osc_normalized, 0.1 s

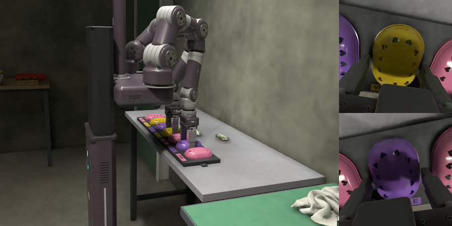R 231 -95 42, 1 0 -100, 0 -100 0, 86. L 230 117 42, -1 0 -100, -1 -100 0, 86. Base. Camera -335 -1418 520, 33 92 -23, 94 -33 3

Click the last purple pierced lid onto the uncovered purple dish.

[0.009, -0.003, 0.037, 0.000, 0.000, 0.000, -0.84, 0.008, 0.000, 0.037, 0.000, 0.000, 0.000, -0.84, 0.000, 0.000, 0.000]
